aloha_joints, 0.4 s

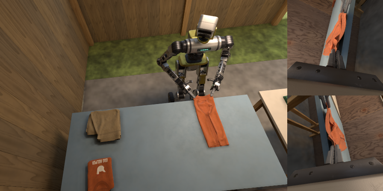R joints -23 24 -21 118 -136 9 -116, 381 -88 26, 82 54 -18, 22 0 98, 3. L joints -23 21 -22 117 -136 10 -118, 382 75 26, 81 -56 -18, -22 0 -98, 3. Torso joints 407. Base. Camera 1153 -541 1426, -52 -1 -85, 9 99 -6
[-0.398, 0.375, -0.380, 2.049, -2.366, 0.182, -2.064, 0.03, -0.409, 0.417, -0.370, 2.057, -2.377, 0.155, -2.018, 0.03, 0.407, 0.000, 0.000, 0.000]

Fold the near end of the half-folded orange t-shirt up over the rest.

[-0.377, 0.155, -0.208, 2.196, -2.522, 0.703, -1.887, 0.00, -0.384, 0.195, -0.187, 2.205, -2.502, 0.695, -1.868, 0.00, 0.407, 0.000, 0.000, 0.000]
